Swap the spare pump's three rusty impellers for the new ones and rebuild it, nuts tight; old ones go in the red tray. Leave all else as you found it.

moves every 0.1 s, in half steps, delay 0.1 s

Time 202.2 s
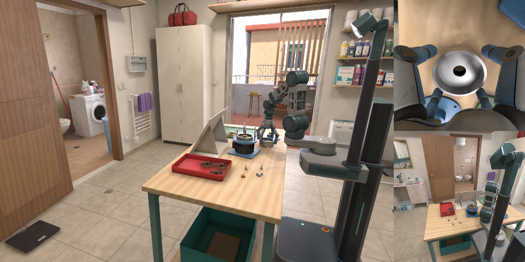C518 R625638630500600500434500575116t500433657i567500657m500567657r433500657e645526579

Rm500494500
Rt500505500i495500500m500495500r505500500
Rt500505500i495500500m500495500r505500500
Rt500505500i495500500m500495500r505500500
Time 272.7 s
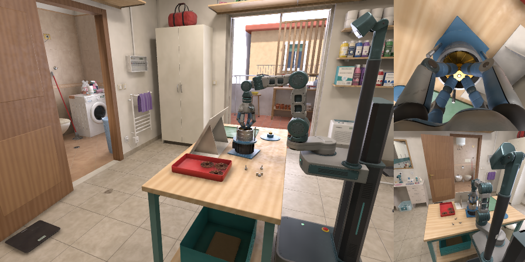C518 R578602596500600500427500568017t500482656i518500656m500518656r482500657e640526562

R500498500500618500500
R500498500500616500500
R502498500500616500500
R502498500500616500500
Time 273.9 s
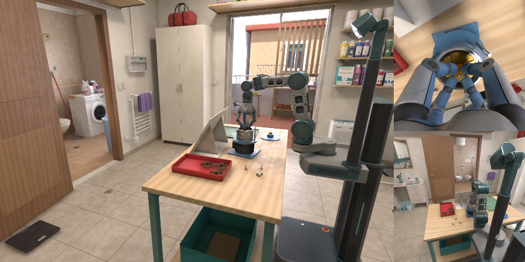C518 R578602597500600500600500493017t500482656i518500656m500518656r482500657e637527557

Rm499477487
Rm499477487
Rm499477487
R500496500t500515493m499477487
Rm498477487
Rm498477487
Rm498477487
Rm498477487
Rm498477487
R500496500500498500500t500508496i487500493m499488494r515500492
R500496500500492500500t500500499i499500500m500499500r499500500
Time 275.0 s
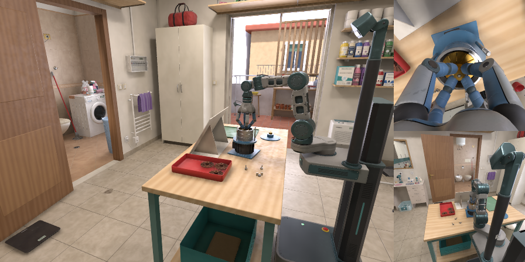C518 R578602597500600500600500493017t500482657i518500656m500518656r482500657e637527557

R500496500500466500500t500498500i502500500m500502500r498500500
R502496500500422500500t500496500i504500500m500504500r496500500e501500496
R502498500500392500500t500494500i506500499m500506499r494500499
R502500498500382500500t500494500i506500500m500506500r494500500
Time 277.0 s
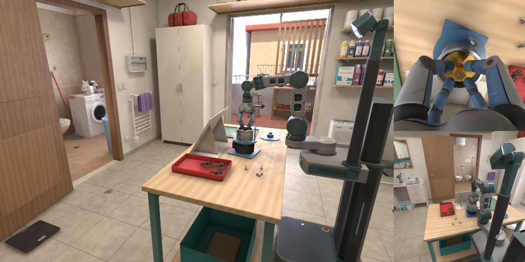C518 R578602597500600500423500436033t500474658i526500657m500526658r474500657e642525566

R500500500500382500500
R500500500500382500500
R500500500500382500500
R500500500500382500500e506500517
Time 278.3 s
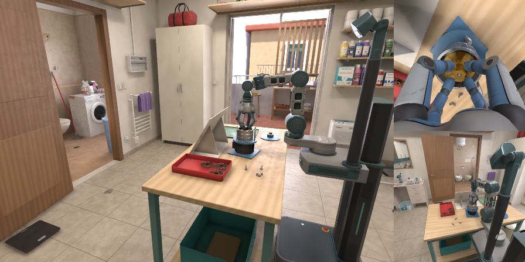C518 R578602596500600500582500443033t500474658i526500657m500526658r474500657e646525577

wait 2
R500500500500504500500t500505500i495500500m500495500r505500500
R500500500500510500500
R500500500500516500500t500506500i495500500m500495500r505500500
R500500500500528500500t500506500i495500500m500494500r505500500
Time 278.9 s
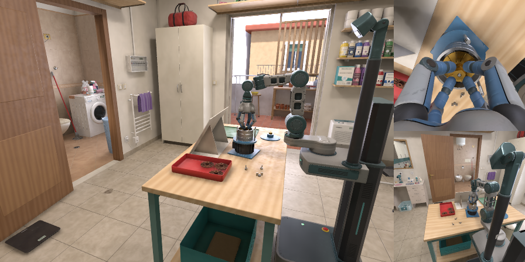C518 R578602597500600500579500439025t500479658i522500657m500522658r477500657e646525577

R500500500500564500500t500501500i495500500m500495500r505500500
R500500500500598500500i495500500m500499499r505500500
R500502500500614500500t500504498i498500499m500496498r501500499
R500502500500616500500t500510496i489500494m500487494r511500494e491500471
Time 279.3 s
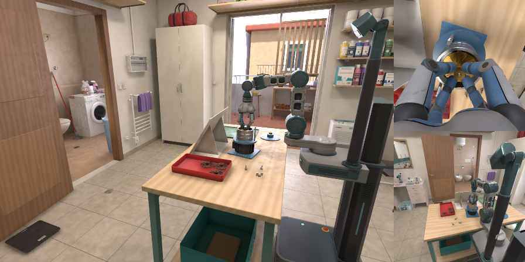C518 R578602597500600500537500407022t500480658i519500658m500520658r481500658e645525574

R500500500500616500500t500516492i479500487m500478488r521500488
R500500500500618500500t500519490i473500483m500472484r527500483
R500500500500618500500i474500484r526500484
R500498500500616500500
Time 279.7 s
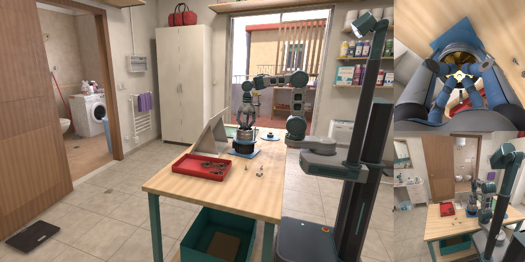C518 R578602597500600500453500412017t500483657i517500657m500518657r482500657e644525569

R500498500500616500500
R500498500500616500500
R500498500500618500500
R500498500500618498500
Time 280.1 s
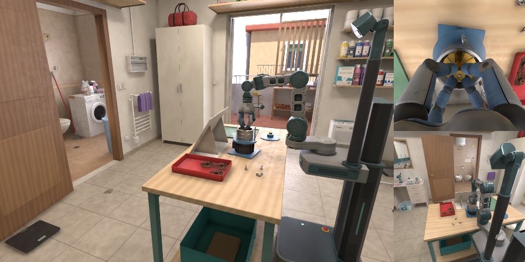C518 R578602596500600500401500489017t500483657i518500657m500518657r482500657e642526565

R500498500500616500500
R500498500500616500500
R500498500500616500500
R500498500500618500500
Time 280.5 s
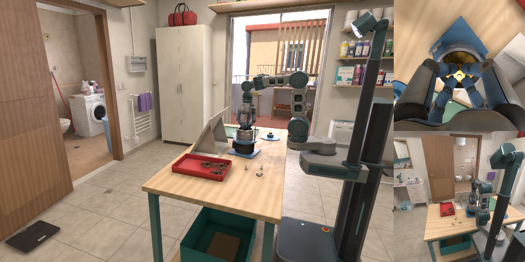C518 R578602596500600500420500560017t500483657i518500657m500518657r482500657e640526562

R500498500500618500500
R500498502500616500500
R500498502500616500500
R500498500500618500500
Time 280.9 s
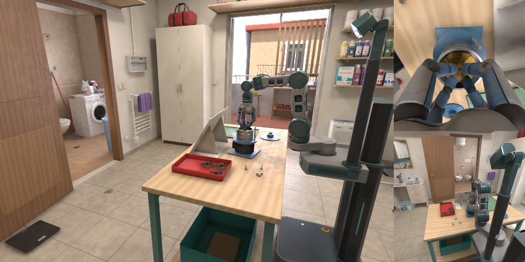C518 R578602596500600500494500600017t500483657i518500657m500518657r482500657e639526560

R502498500500618500500
R502498500500616500500
R502498500500616500500
R502498500500616500500
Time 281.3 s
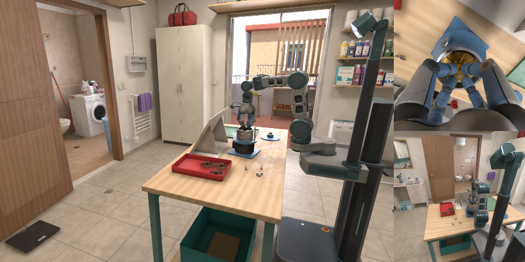C518 R578602596500600500572500570017t500483657i518500657m500518657r482500657e638526558

R502498500502618500500
R502498500502610500500
R502498500500570500500
hold
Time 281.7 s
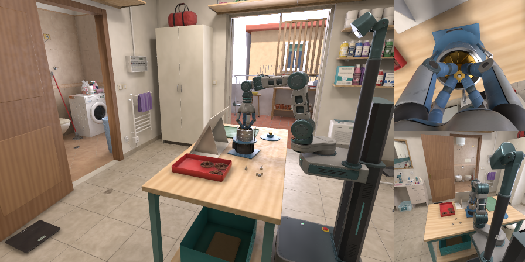C518 R578602597500600500600500496017t500483657i518500657m500518657r482500657e637527557

hold
hold
R502498500500494500500t500509496i486500493m500486493r514500493
R502498500500482500500t500501500i499500500m500499500r499500500
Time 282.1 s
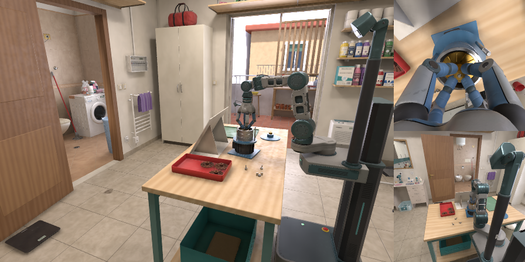C518 R578602597500600500600500492017t500483657i518500657m500518657r482500657e637527557

R502498500500444500500t500498500i502500500m500502500r498500500e499502496
R502498500500404500500t500496500i504500500m500504500r496500500
R500500500500384500500t500493499i507500499m500506499r494500499
R500500502500380500500t500494499i507500499m500507499r495500500
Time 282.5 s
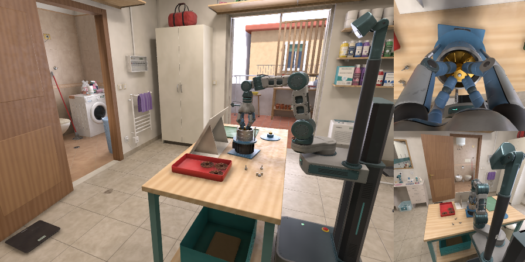C518 R578602596500600500591500541024t500478658i521500657m500521658r479500657e637527556

R500500500500380500500i504500500m500504500
R500500500500382500500t500499500
R500500500500382500500
R500500502500382500500
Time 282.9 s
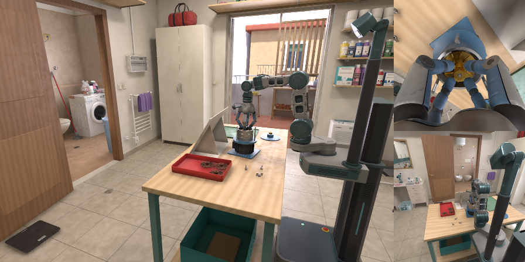C518 R578602596500600500516500599034t500474657i526500657m500526657r475500657e639526559

R500500500500382500500
R500500500500382498500
R500500500500380498500
R500500500498380500500
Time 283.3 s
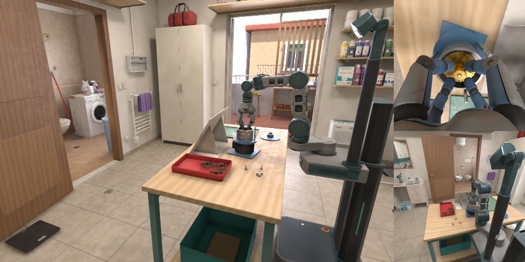C518 R578602597500600500443500582034t500474657i526500657m500526657r475500657e640526561

R500500500498382500500e504500509
R500500502500382500500
R500500500500382500500
R500498500500382500500
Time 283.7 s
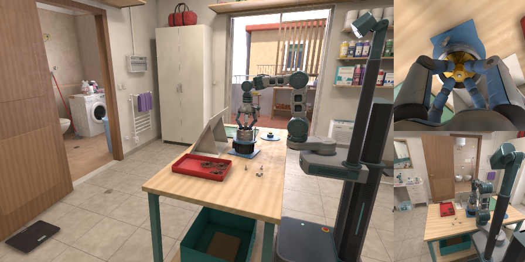C518 R578602596500600500400500508034t500474657i526500657m500526657r475500657e641526563

R500500500500382500500
R500500500500382500500
R500500500500382500500
R500500502500380500500
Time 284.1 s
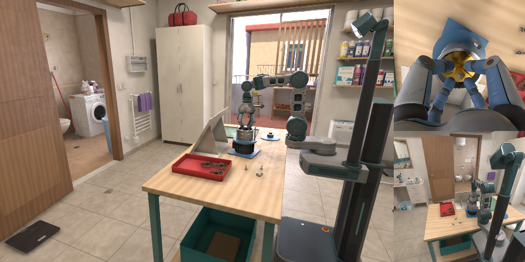C518 R578602596500600500430500429034t500474657i526500657m500526657r475500657e642526567

R500500500500380500500
R500500500500382500500e507498515
R500500500500382500500
R500500500500382500500
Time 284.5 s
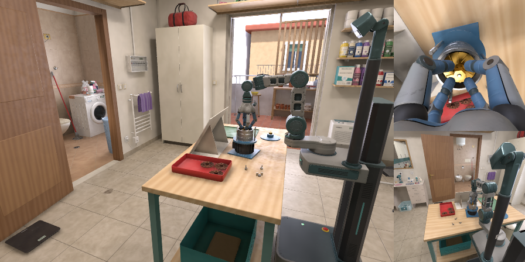C518 R578602596500600500522500402034t500474657i526500657m500526657r475500657e644525572

R500500502500382500500
R500500502500390500500
R500500500500430502500
hold
